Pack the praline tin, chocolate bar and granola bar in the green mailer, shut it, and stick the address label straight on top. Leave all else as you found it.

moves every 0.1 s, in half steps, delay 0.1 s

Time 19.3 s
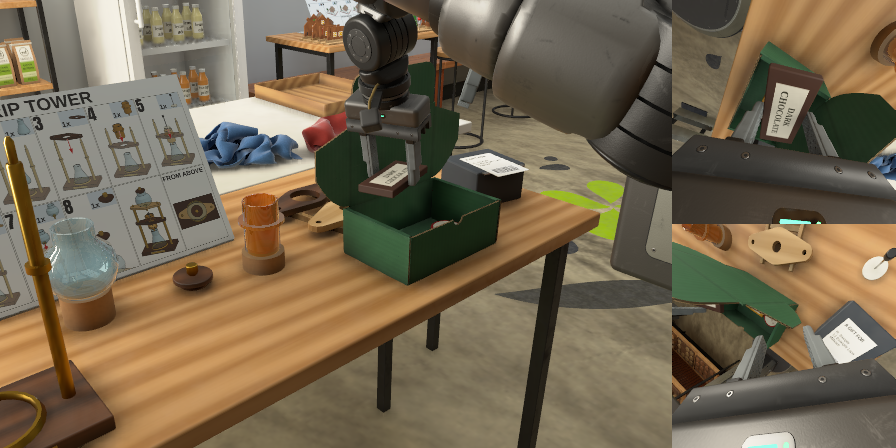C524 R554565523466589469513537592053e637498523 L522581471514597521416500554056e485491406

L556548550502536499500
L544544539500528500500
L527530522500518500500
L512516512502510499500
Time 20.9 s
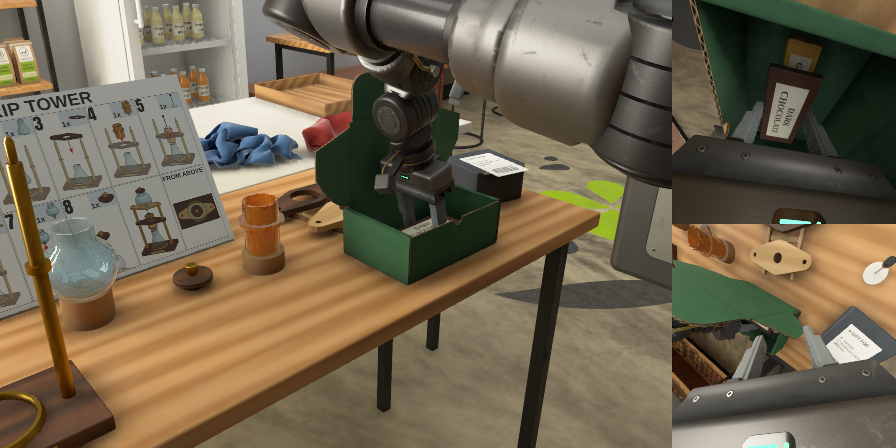C524 R551564524465588469516539591053e635498523 L535608482520597517435500576056e496511421

hold
L500498500500500500500
hold
L500494500
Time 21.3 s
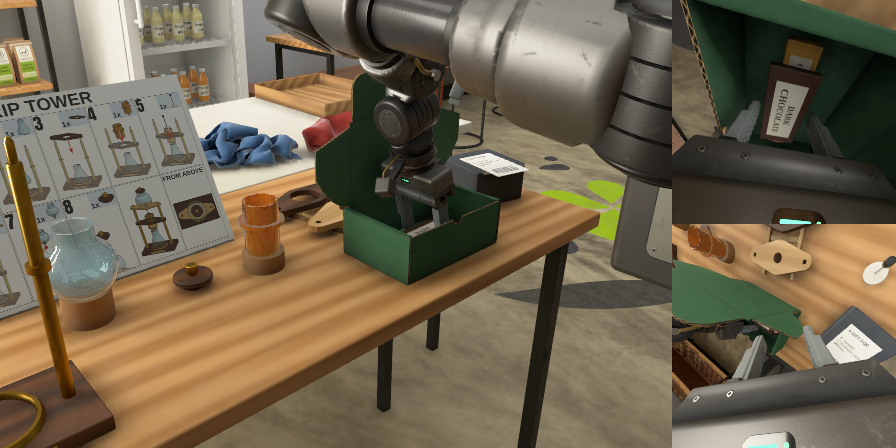C524 R551564523465588469516539591053e635498523 L535609482519597517435500576067e496512422

L500470500e504474500
L501440497500500500497
L502412490497492499500
L503400479496484496500
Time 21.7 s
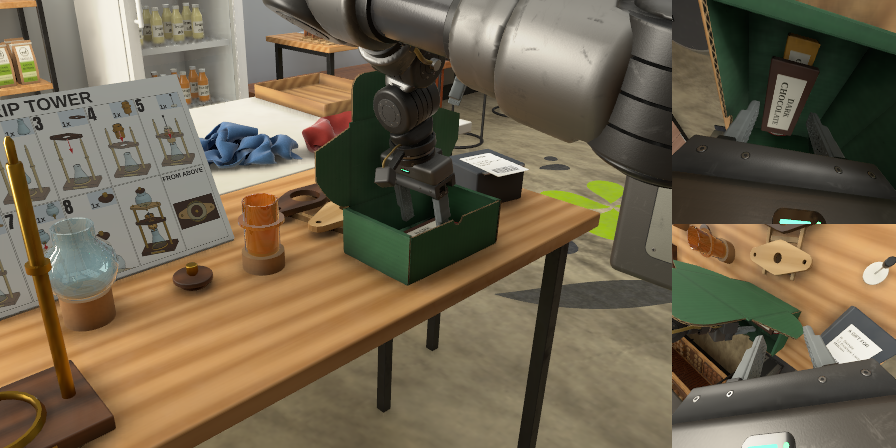C524 R551565524465588469516539591053e635498523 L535604482520597517435500576067e496507421

L499400462491476491497
L495408445489470487494
L485416434491466487500
L473422431491464487497
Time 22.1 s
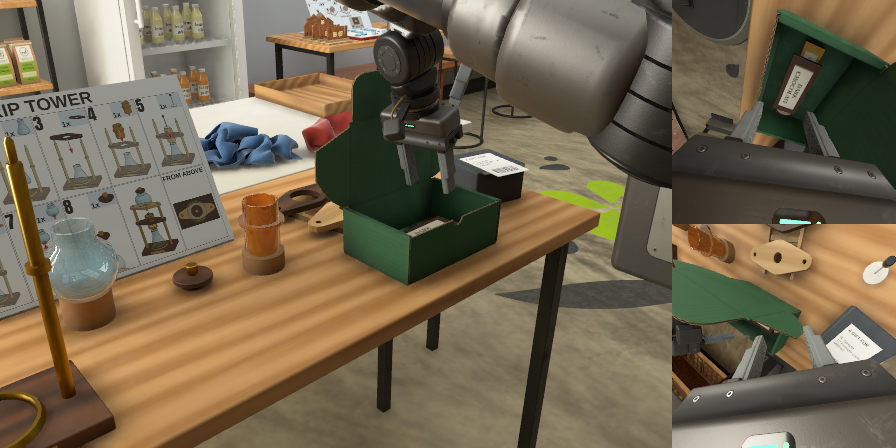C524 R551564524465588469516539591053e635498523 L535584475522596516424507565058e491495413

L455426435491464487500
L440430447493464486500e449468414
L425434466494466483500e454474416
L414440480494464483500
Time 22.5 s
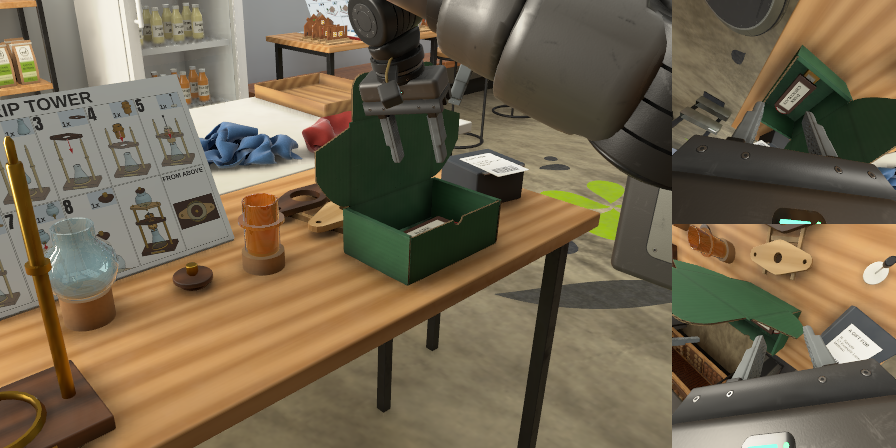C524 R551564523465588469516539591053e635498523 L528569463526595518412516544055e480488397

L408450499495466485500
L405462516497466486497
L406484535497464486500
L413506550499466485500
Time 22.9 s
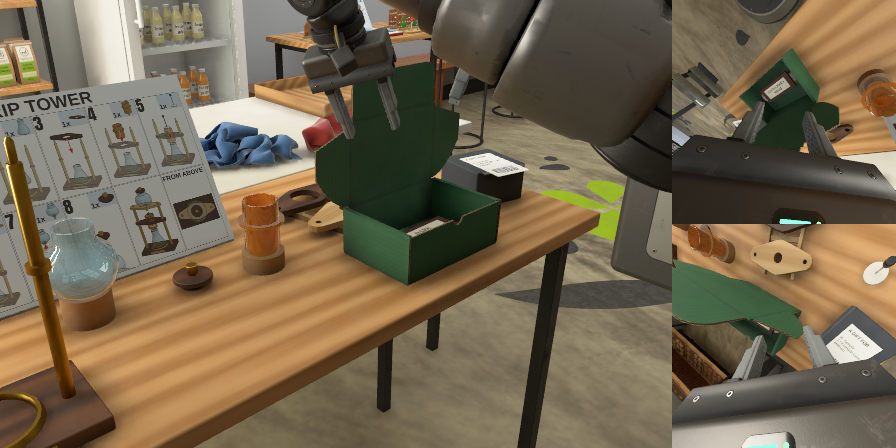C524 R551564523465588469516539591053e635498523 L510559462532592522406528521054e473486385

L431526550500470487500
L454532543502476490500
L476526528502484495500
L487516515501492497500
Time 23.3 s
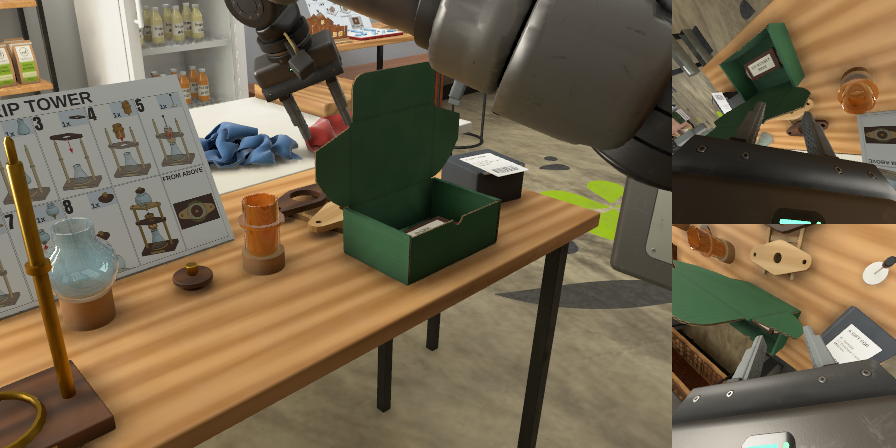C524 R551565524465588469516539591053e635498523 L495562471536589529407537501052e472492387

hold
hold
hold
hold
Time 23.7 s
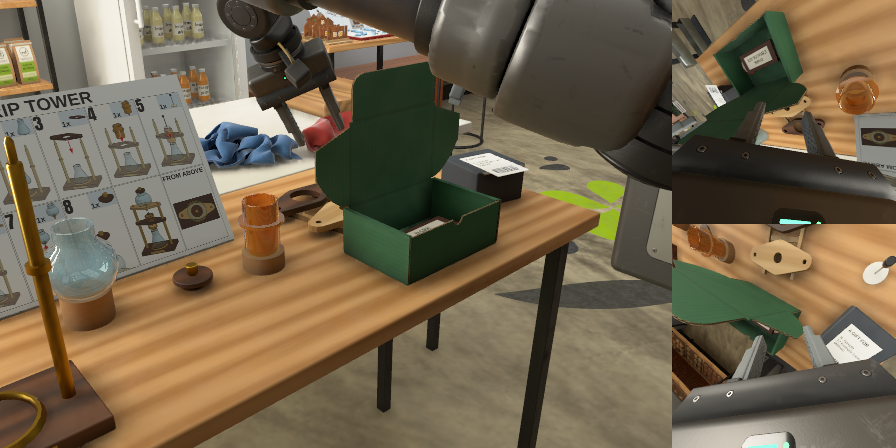C524 R551564523465588469516539591053e635498523 L494564473536588530408538498052e472494388

R492518488 L509520509
R486536480500502500492 L518538518500500500494
R483544479499506498500 L520546519497496499500
R486536485496512497488 L514536515496488497489
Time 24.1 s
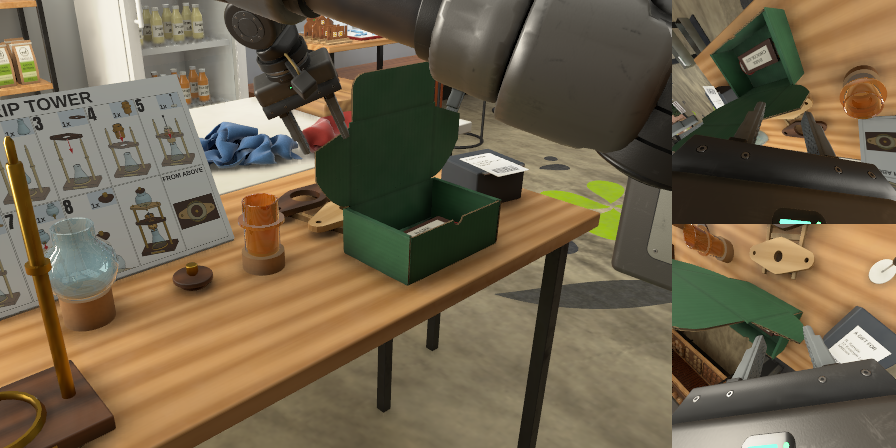C524 R549569521465588469517539591052e634500523 L496569475536588530408538498048e472497390

R492522488494520496500 L512522505496480496500
R499510489496528496500 L511512499496472496500
R504504489496536497500 L508504494496464497500
R505502488500540500500 L509502491499460498500
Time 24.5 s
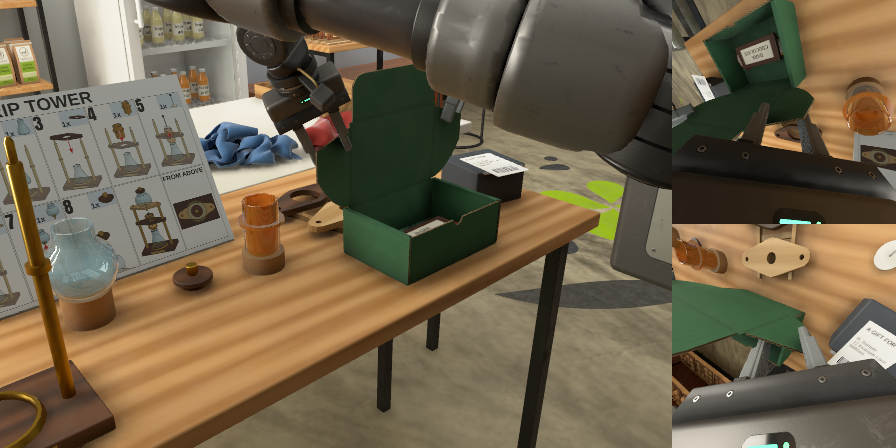C524 R548573519463588472532541586041e634504524 L498573476533588533410540483041e472501391

R506500490500542500500e534506506 L509500491500458500500e485504474
R505500488500542500500 L512500492500458500500e491500482
R505500488500542500500 L512500492500458500500e494500487
R505500487500540500500 L513500494500460500500e497502495
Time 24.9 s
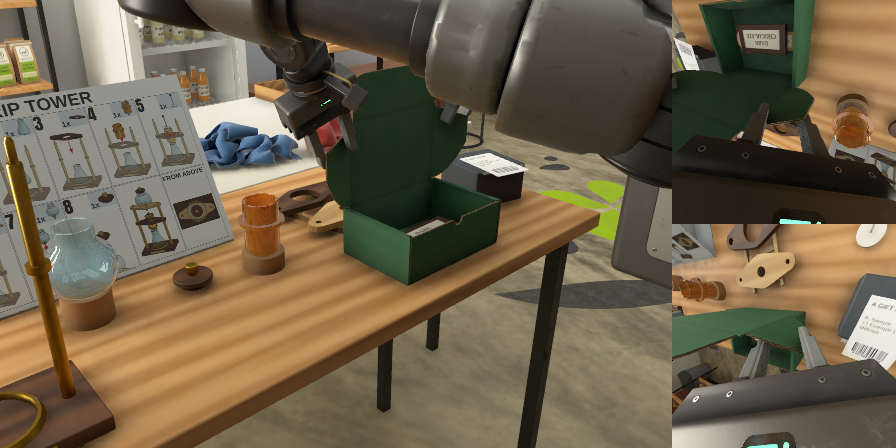C524 R549573517456588484555541573041e641506525 L500573474523588541419540457041e469502387

R503500487500542500500 L512500496500460500500e500498500
R503500487498542501500 L512500496500458500500
R501500488498542501500 L513500498500458500500
R500500487500542500500 L513500498500458500500
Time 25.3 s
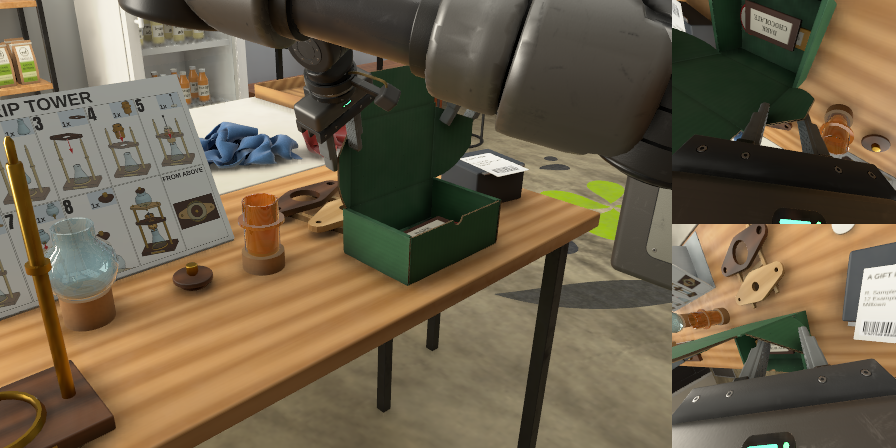C524 R550573514453588497573541555041e643507526 L502573473510588546434540437041e469502387

R498500487500542500500 L513500498502458499500
R497500486500542500505 L513498500502458499505
R493498481497542499500 L520498504499458498500
R488496475498538501513 L527496509499462498513
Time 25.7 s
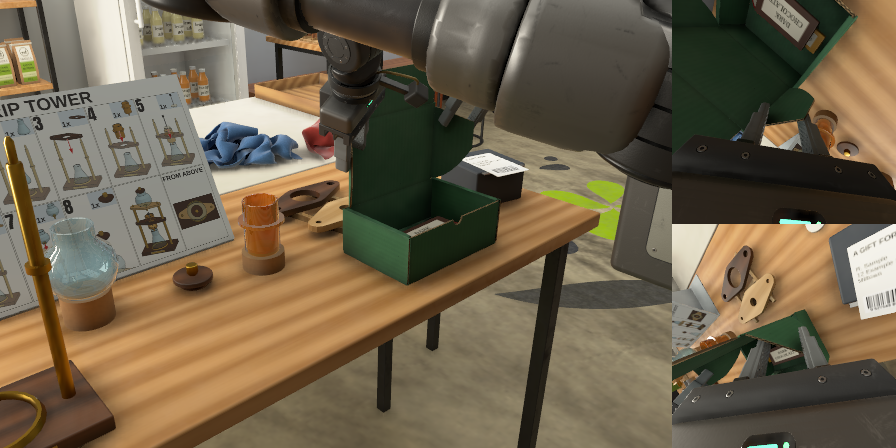C524 R549573512454588511586541531041e639506525 L505573473496588547455541420041e472501391

R479494470500524500500 L534496514500474500500
R473496469500510500500 L537494520
R470496470e458486487 L535496525
R467498474 L531498527
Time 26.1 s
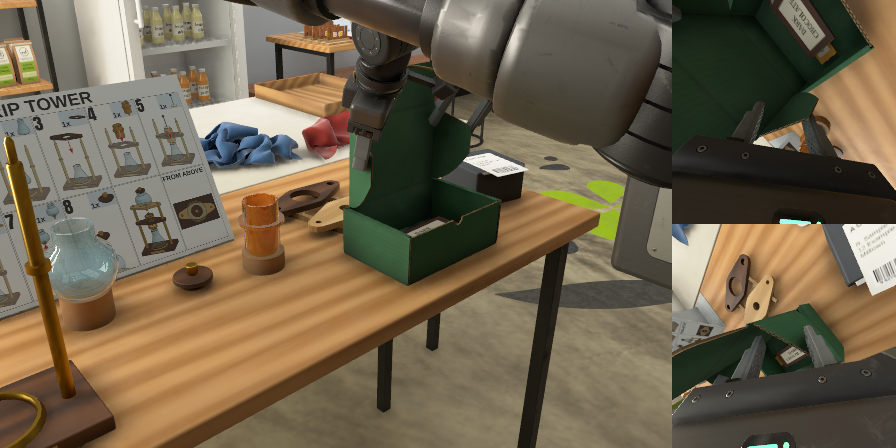C524 R546572506456588517590541518055e629503523 L511572476489588546468540414054e478498400

R467500478 L527500527
R471500481 L522500527
R479500488 L515500517
R493496495 L504496504
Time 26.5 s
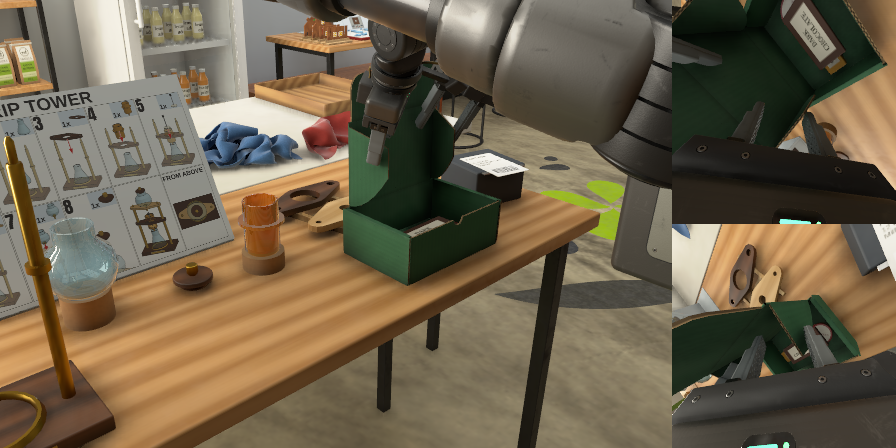C524 R540572502456588517590541518055e622502520 L516572482489588546467540414054e483498406

R516480501 L497480484e491480482
R536458505500500500506 L490458467500500500506e487462469
R550438507e555436499 L488438453
R555432508497500499500e564432498 L483432448498500496500
